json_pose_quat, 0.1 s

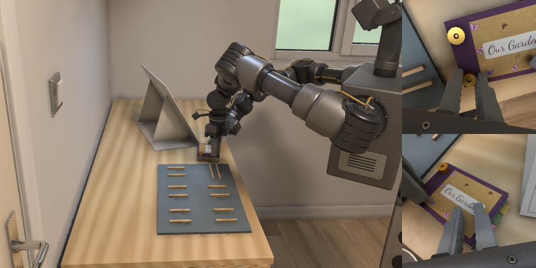R 621 -67 857, 21 77 -60, 97 -26 0, 14. L 569 8 858, 0 0 -100, 3 -100 0, 17. Base. Camera -55 1259 1483, 45 -81 -37, -87 -50 4
{"right": {"position": [0.621, -0.067, 0.857], "rotation": [0.271, -0.708, -0.546, -0.355], "gripper": 0.014}, "left": {"position": [0.569, 0.008, 0.858], "rotation": [0.002, -1.000, -0.014, -0.001], "gripper": 0.017}, "base": [0.000, 0.000, 0.000]}

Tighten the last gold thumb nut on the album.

{"right": {"position": [0.621, -0.068, 0.848], "rotation": [0.269, -0.712, -0.548, -0.347]}, "left": {"position": [0.570, 0.008, 0.858], "rotation": [0.002, -0.999, -0.039, 0.000], "gripper": 0.032}}
